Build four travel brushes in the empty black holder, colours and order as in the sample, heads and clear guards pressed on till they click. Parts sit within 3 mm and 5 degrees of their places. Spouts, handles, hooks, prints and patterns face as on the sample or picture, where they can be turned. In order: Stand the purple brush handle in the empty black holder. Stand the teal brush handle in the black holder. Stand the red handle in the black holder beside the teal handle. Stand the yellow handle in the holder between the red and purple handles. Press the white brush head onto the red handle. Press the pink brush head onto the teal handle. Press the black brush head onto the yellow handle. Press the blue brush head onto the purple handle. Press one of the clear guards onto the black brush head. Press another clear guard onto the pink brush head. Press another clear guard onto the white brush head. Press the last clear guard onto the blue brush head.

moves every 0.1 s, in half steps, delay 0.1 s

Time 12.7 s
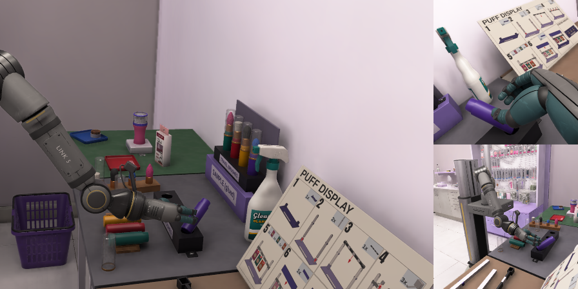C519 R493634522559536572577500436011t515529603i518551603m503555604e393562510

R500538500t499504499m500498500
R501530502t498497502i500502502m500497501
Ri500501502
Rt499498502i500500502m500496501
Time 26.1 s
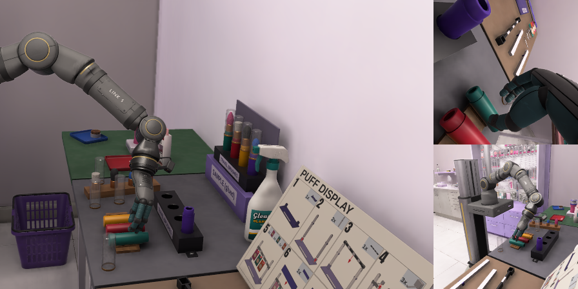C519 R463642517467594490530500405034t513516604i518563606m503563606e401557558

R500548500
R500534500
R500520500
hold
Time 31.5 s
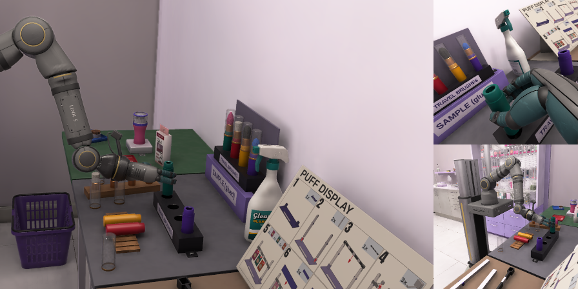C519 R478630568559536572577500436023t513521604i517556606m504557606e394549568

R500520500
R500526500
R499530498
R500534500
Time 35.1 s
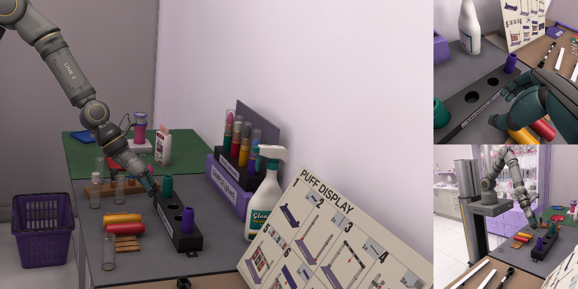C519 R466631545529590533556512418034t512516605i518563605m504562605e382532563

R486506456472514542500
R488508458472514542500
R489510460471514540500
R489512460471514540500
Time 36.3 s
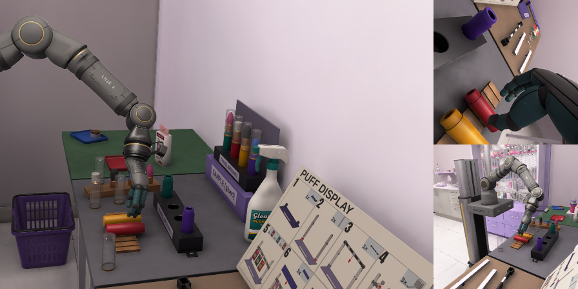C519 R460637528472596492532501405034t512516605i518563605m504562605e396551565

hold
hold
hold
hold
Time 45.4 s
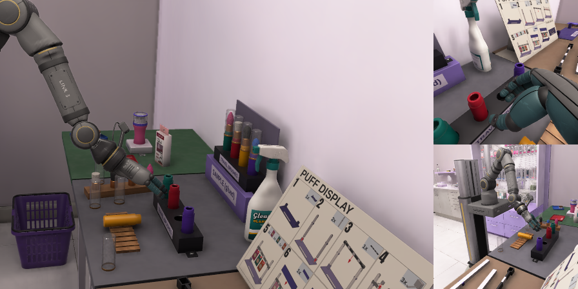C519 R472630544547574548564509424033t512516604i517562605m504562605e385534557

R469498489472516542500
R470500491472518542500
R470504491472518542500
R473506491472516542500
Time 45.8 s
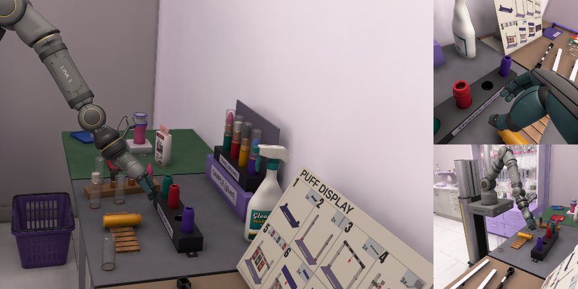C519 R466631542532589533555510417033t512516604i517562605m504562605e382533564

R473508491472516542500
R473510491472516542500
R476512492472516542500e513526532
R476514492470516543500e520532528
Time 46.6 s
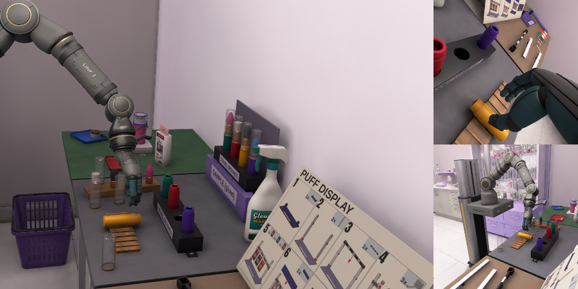C519 R458635539493600502537504407033t512516604i517562605m504562605e386542574

R492520498481512529500
R496516498487508520500
R497510499491504513500
hold
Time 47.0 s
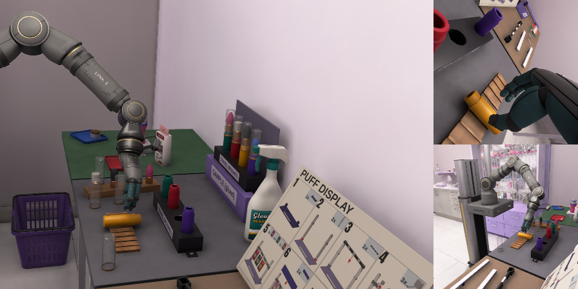C519 R456638539480598494531500405033t512516604i517562605m504562605e390548575

hold
hold
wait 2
R502516499
R502532499
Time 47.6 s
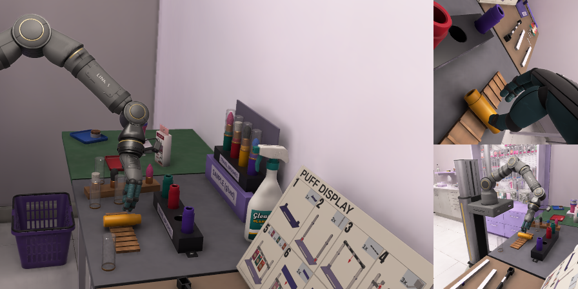C519 R456639538479597493531500405033t512516604i517562605m504562605e390549575

R502550499
R500554500
R500548500
R500534500
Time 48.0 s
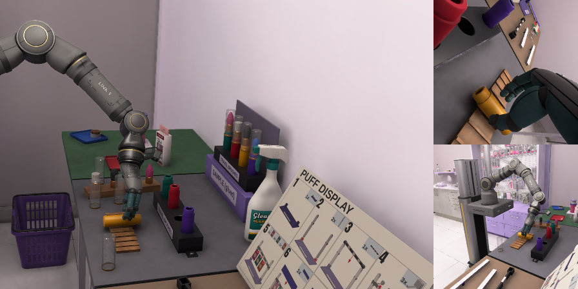C519 R456646538479597493531500405033t512516604i517562605m504562605e393554576

R500520500
hold
hold
hold
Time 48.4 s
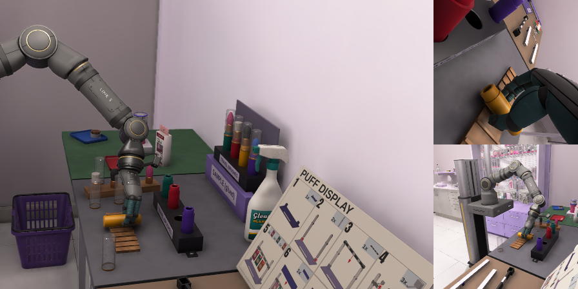C519 R456649539479597493531500405033t512516604i517562605m504562605e394555576

hold
Rt500506500i500495500m500495500
hold
Ri500495500m500495500
Rt501500500m500495500
Rt501504499m500499499
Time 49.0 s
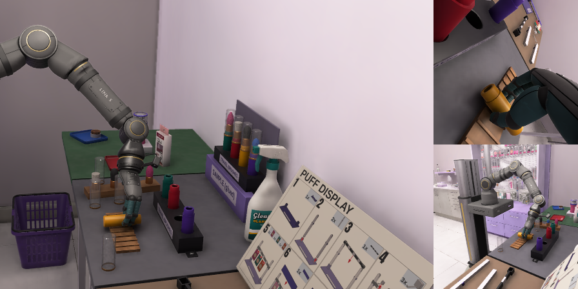C519 R456649539479597493531500405025t512520605i517558605m504558605e393555576

Rt501508498i500496499m500499499
Rt501513497i500494498m500499499
Rt501511497m500497499
R499492498502500499500i500493498m500496499
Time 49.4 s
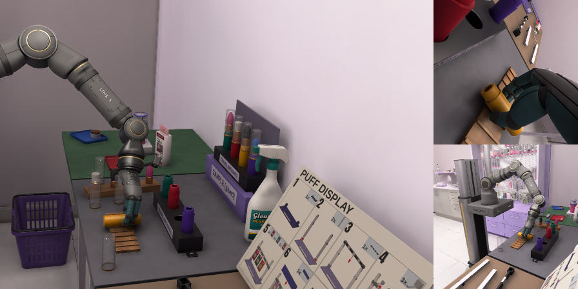C519 R456649539479597493531500405024t513521604i517557605m504558605e393555576

R499478498502500496500t500510498
R502466499504500488500
R506458498508500476500
R512454497512500464500
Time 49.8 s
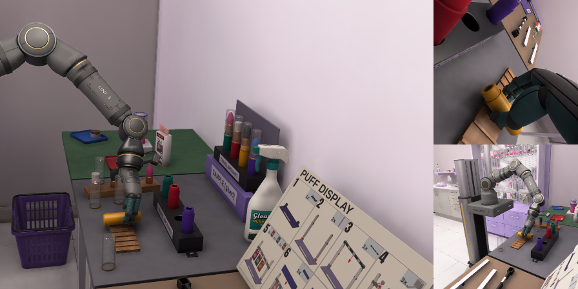C519 R456646539482598494531500405023t512521604i518557605m504558605e391552576

R519454497515500457500
R526458496518500453500
R531462497516498451500
R533466496518498450500
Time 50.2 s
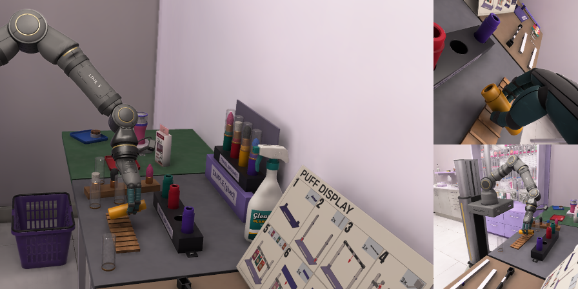C519 R460639538504600502531500405023t512521604i518557605m504558605e386544577

R534470497518498450500
R536472496518500450500
R537474495517500449500
R540476496517500449500
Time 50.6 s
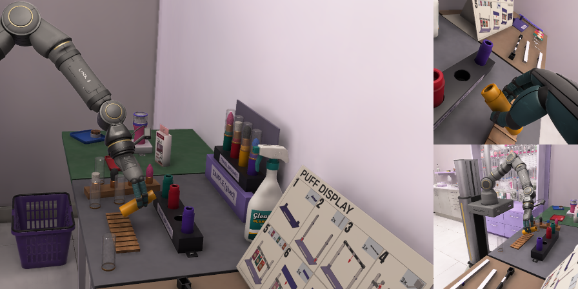C519 R466634538530595511532501405023t512521604i518557605m504558605e383543579

R540480496517498449500
R540482496518498450500
R540484496516498451500
R540486496516498451500
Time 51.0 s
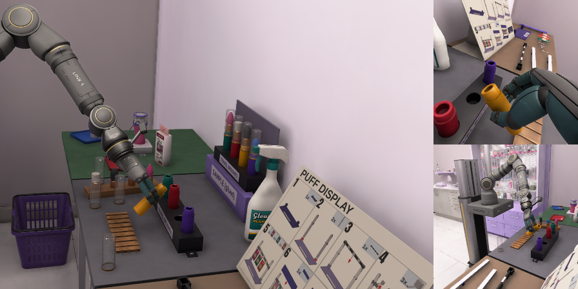C519 R473631538554582520533501406023t512521604i518557605m504558605e383546582

R538490497516498451500
R538492497517500449500e517566530
R538494497517500449500e518574529
R538498497517498449500e519582526
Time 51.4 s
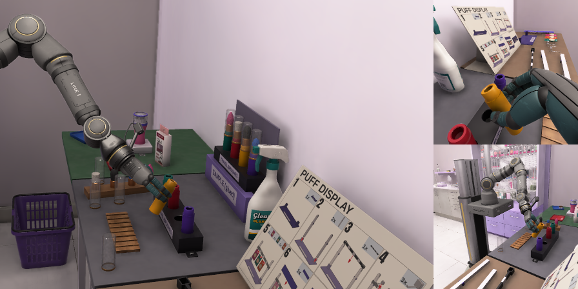C519 R480629538573563526534501406023t512521604i518557605m504558605e386555586

R536500496517498449500e520586520
R531506497516498451500
R525510498516498454500
R518514498514500463500
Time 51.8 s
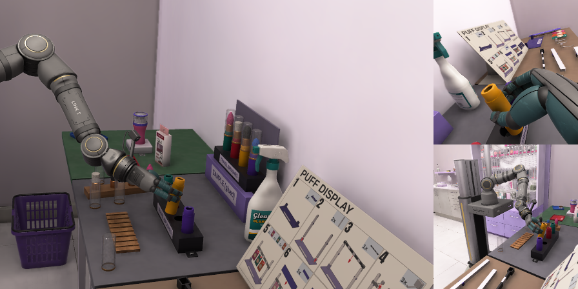C519 R486628538586540532535500406023t512521604i518557605m504558605e389567589

R511514498512500471500
R505512497509500480500
hold
R499504498501500494500
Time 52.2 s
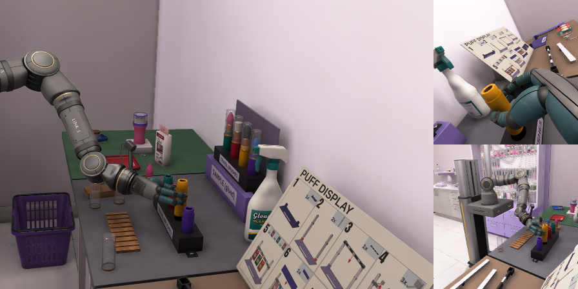C519 R488630537591524534535500406023t512521604i518557605m504558605e390574589

R500500500
hold
hold
hold
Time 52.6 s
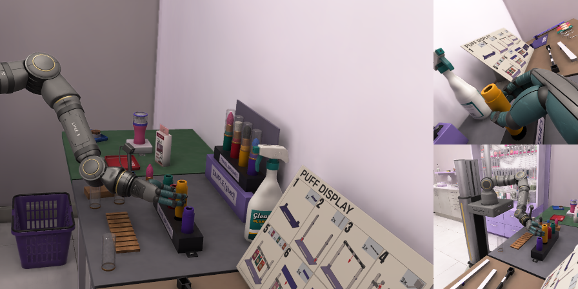C519 R488630538591522534535499406023t512521604i518557605m504558605e390575589

R502502499499500503500
R503504501500500504500
R503510501
R500518500500500504500
R500526500
R499532498e501526502
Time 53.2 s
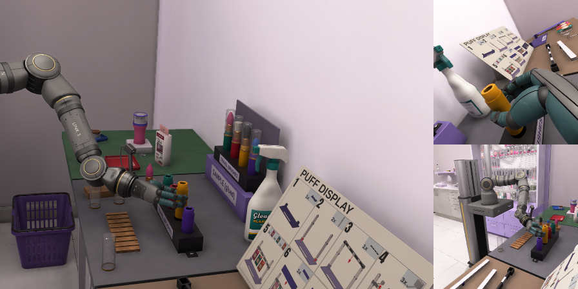C519 R488632538591524534535500406023t512521604i518557605m504558605e391575588

R500536500
R500538500
R500536500
R501528497
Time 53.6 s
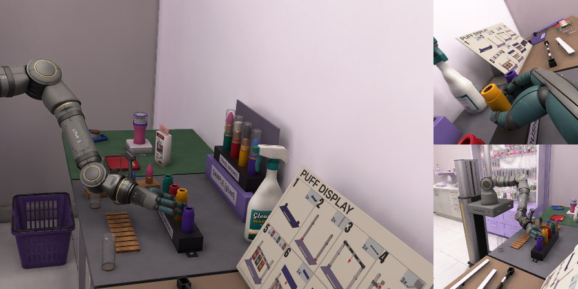C519 R488637538591525534535500406023t512521604i518557605m504558605e391580588

Rt502511498
hold
R500502500
R500502500
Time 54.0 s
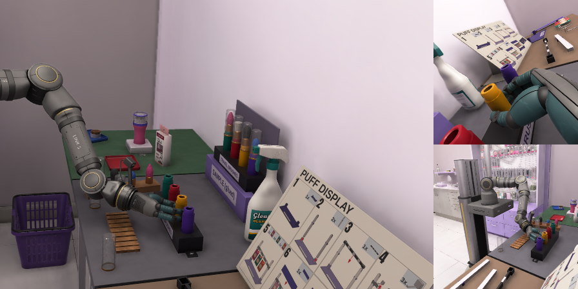C519 R488640538591525534535500406023t513521605i518557605m504558605e392582588

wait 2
R500500500t500505499i500497500m500498500
R502498499t499500500i499500500m500499500
Rt500499500i500501500m500501500
Rt500498500i500502500m500502500
Rm500502500
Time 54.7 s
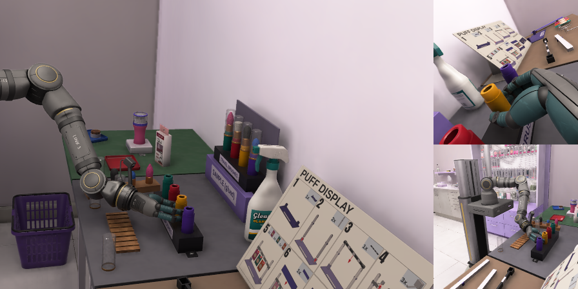C519 R488640538591525534535500406027t513519605i518559605m504559605e392581588

R499496498
R488486496t500499500
R476470492
R459450491495498508500
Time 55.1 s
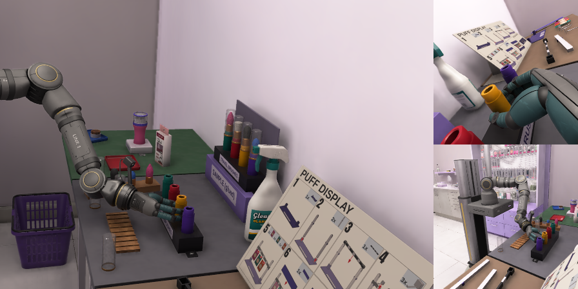C519 R487638537591525534535500406029t513519605i518560605m504560605e391580588

R442434494490496518500e467418523
R428430506485494529500
R417436522482494538500
R412446540478492543500
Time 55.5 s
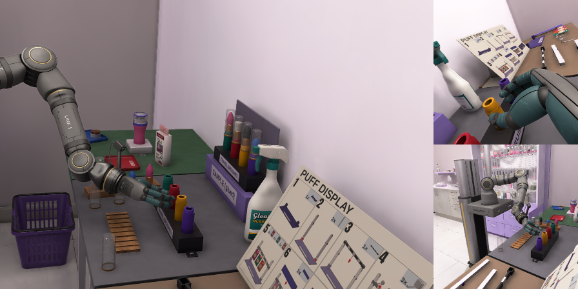C519 R477629538586537534537499407029t513518605i518560605m504560605e385566592

R412458552476492544500
R413468560477490546500e399402520
R416476565477490546500e394414513
R418484572475492547500e393424507
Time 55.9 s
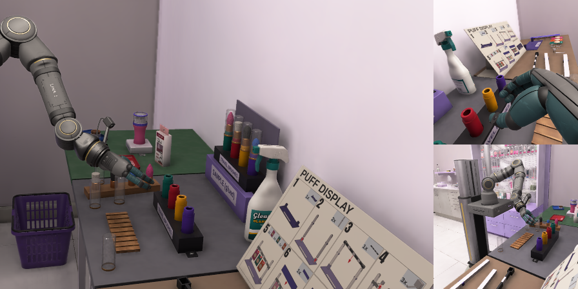C519 R463624546573560532542497409029t513518605i518560605m504560605e371550595

R420488575474492545500e395432498
R424494577474492545500e400440493
R425496579475490547500
R427502580477490546500
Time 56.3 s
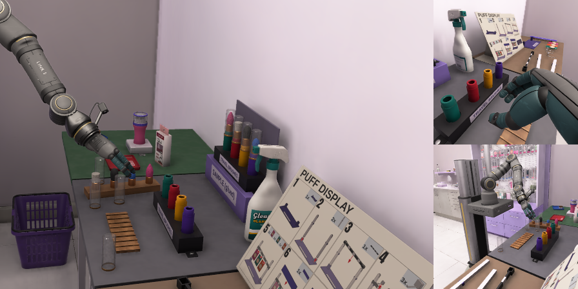C519 R450623558555580525547495412029t513518605i518560605m504560605e355540595

R430504580477490546500e438464480
R435508580477490546500
R440510576475492547500
R445514573475492547500
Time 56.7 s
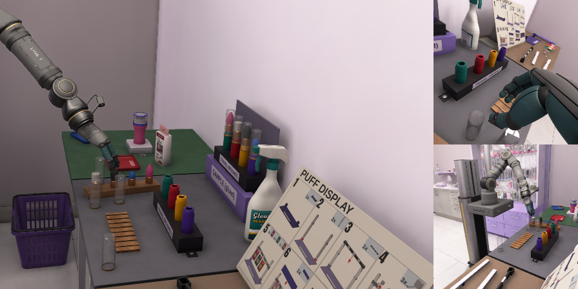C519 R439624570533593516552497415029t513518605i518560605m504560605e346535592

R449518568476492544500
R458520560478492543500
R466520548480492539500
R478518533484494531500
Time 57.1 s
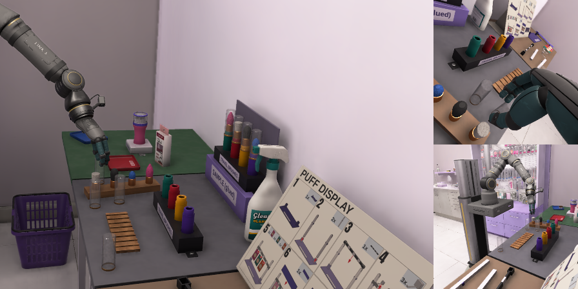C519 R431628580511599505556498417029t513518605i518560605m504560605e347534591

R489516519489496524500
hold
hold
R500502500
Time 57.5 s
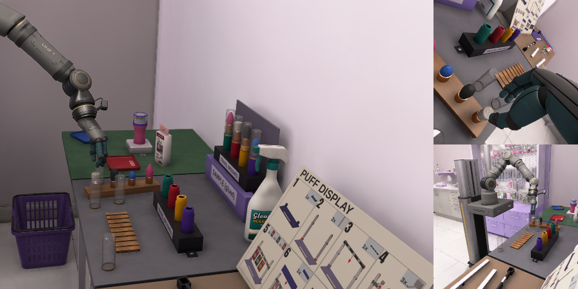C519 R429630582501600500558500418029t513518605i518560605m504560605e350535592

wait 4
R502498496
hold
hold
hold
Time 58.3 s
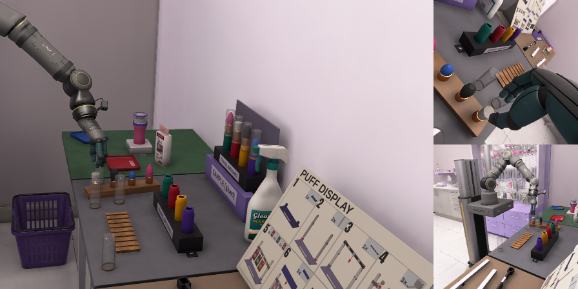C519 R429630582500600500558500418029t513518605i518560605m504560605e350535592

R502500499
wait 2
R500516500
R500532500
R500554500
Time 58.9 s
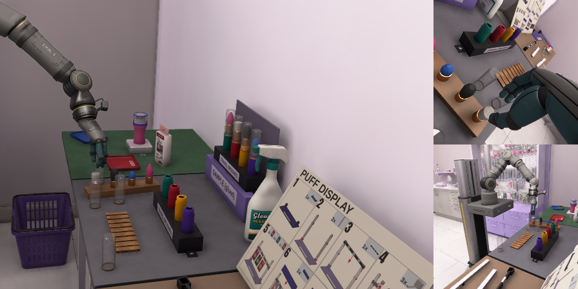C519 R429631582500600500558500418029t513518605i518560605m504560605e350536593

R502568499
R500572500500498500500
R501566497
R502550499
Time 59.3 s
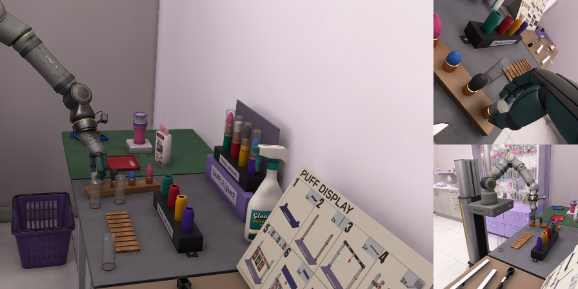C519 R429642582500600500558500419029t513518605i518560605m504560605e353542597

R501534497500500500500
hold
hold
R502502499
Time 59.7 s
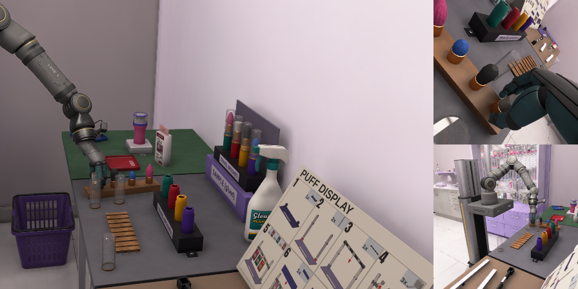C519 R429646582500600500558500419029t513518605i518560605m504560605e355545599

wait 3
Rt500504500i500497500m500497500
Rt500506500i500495500m500495500
Rt500506500i500495500m500495500
Rt500505500i500495500m499495500
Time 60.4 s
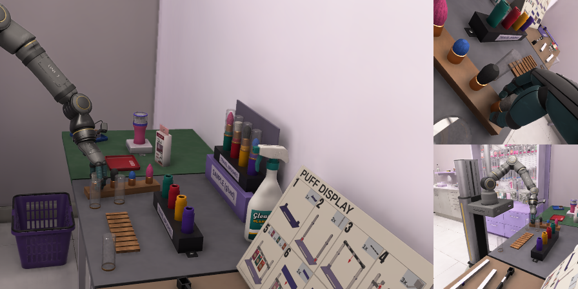C519 R429646582500600500558500419022t513522605i518556605m504557605e355545599

Rt500505500i500495500m499495500
Rt500500499i500495500m500494500
Rt500502500i500498500m500499500
Rt500508498i500497499m500498499
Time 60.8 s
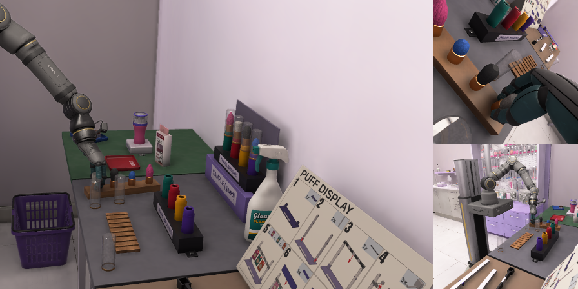C519 R429646582500600500558500419016t513523605i518552606m503552606e355545599

Rt501515496i500495498m500498498
Rt501517495i500492497m500495498
R499498498t501515495
R501482497i499491497m501493498
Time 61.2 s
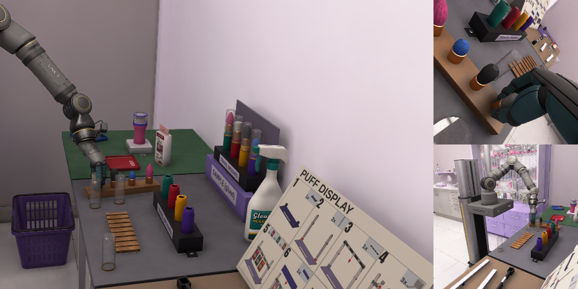C519 R429646582500600500558500419013t513526604i518551605m503553606e355545599

R501464497t500510497i499494498m501495498
R510434494500498500500
R521412489500494500500
R547400477500492500500
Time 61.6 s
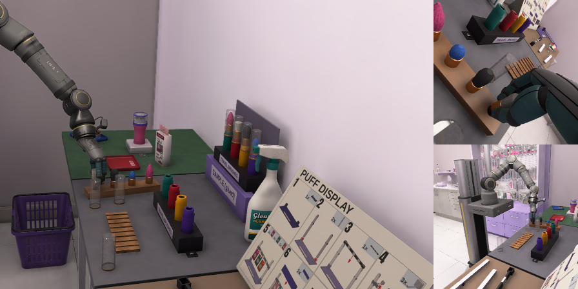C519 R430640582500600500558500419014t513526604i518551605m503553606e353540596

R570402465498488501500
R591412454498488501500
R605426445498486501500
R616438440499486498500
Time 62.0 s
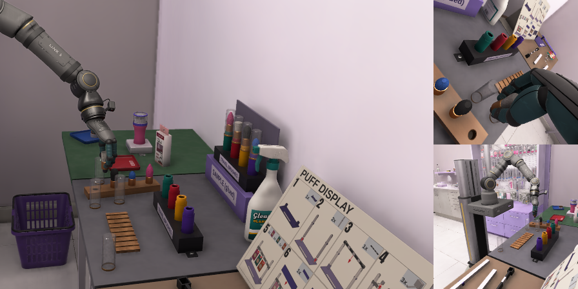C519 R440626577500600499563500422014t513526604i518551605m503553606e358534589

R621450437499486498500
R624462435499486498500
R626474434500486500500
R626484434500486500500t501512497i499493498m500494498
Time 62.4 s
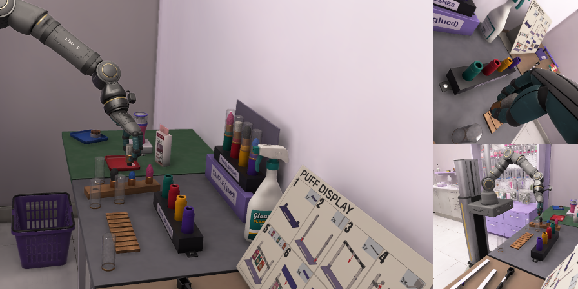C519 R458618567500600499569499427014t513526604i518551605m503553606e370535583

R624496435500486500500t501513496i499492497m500493497
R616508440499486498500t501514496
R600522448499486498500
R572530464501488497500
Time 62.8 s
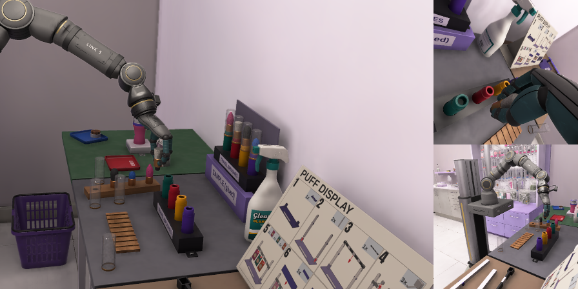C519 R477617558499600498574499432013t513526605i517551605m503553605e384542576

R544532476501490497500
R521522489
R508512495
hold
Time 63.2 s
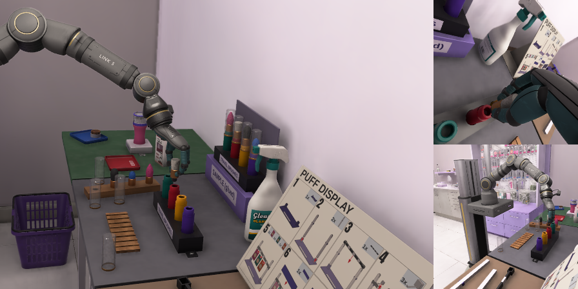C519 R484622554501600498577498436013t513526605i517551605m503553605e389546574

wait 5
R500498500
hold
hold
R501502502499500503500
R499506503
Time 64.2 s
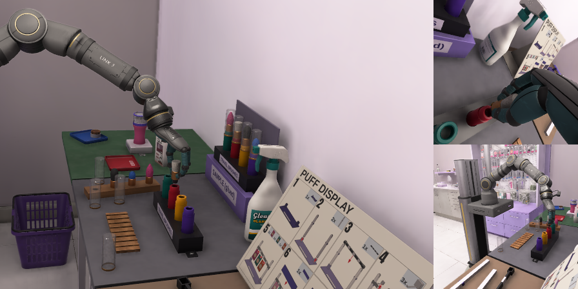C519 R484622554501600498577498436013t513526605i517551605m503553605e389546574

R499510503
R499514503
R500516500
R500518500
